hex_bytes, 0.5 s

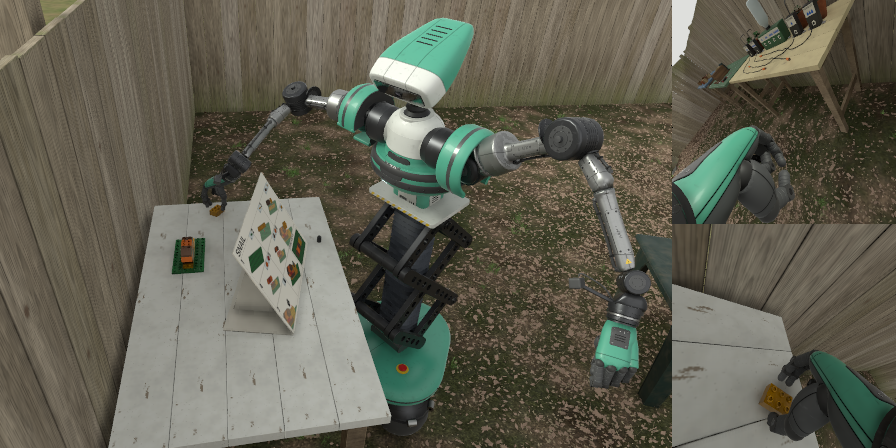R -384 964 1537, 0 100 0, -91 0 42, 45, tips 15 16 124, 24 76 125, 6 77 125, -10 40 66, -21 39 60. L 591 827 696, 1 100 1, 40 -1 92, 0, tips 17 -37 106, 18 -57 108, 6 -43 74, -10 -40 66, -21 -39 59. Base. Camera 1001, 3 55 83, 100 -5 0

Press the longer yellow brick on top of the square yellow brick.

8037FE8B6800800800B0F80384F8018007928017FF791800800800800800800800800800800800800800FF3800800800800800800800800800800800800800800800800800800
